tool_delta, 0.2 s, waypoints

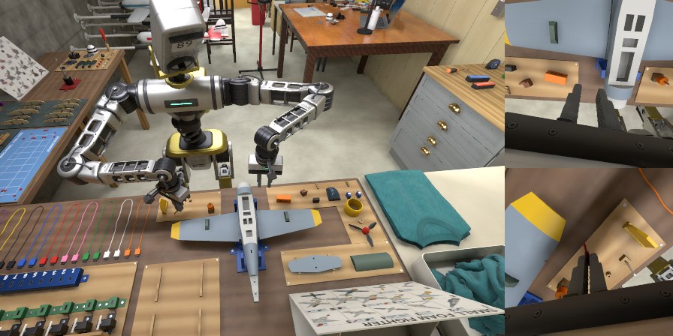R -279 776 532, 0 100 0, -87 0 50, 5. L 44 673 563, 0 100 0, -100 0 6, 24. Base. Camera 851, 0 72 69, 100 0 0

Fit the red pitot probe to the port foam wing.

R496498500500500482499 L500500501500500499500 B500500500
